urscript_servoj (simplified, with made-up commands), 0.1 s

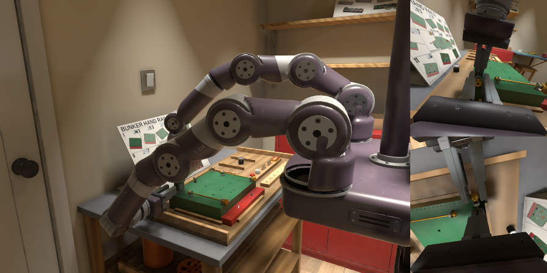R joints -23 55 20 58 0 47 113, 537 10 88, 0 0 -100, 100 0 0, 3. L joints 11 87 26 28 -99 -97 -143, 538 62 92, 1 -100 0, -100 -1 0, 19. Torso joints 771. Base. Camera -58 747 494, 53 -81 -24, -84 -54 -3
right: servoj([-0.3975, 0.9670, 0.3463, 1.0092, -0.0051, 0.8152, 1.9688])
right: rq_move(248)
left: servoj([0.1984, 1.5267, 0.4607, 0.4899, -1.7229, -1.6870, -2.4890])
left: rq_move(204)
set_torso([0.771])
set_base([0.000, 0.000, 0.0000])

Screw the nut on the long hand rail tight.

right: servoj([-0.3980, 0.9745, 0.3456, 1.0046, -0.0046, 0.8156, 1.9691])
right: rq_move(255)
left: servoj([0.1959, 1.6090, 0.3988, 0.4409, -1.7180, -1.6914, -2.4594])
set_base([0.000, 0.000, 0.0002])
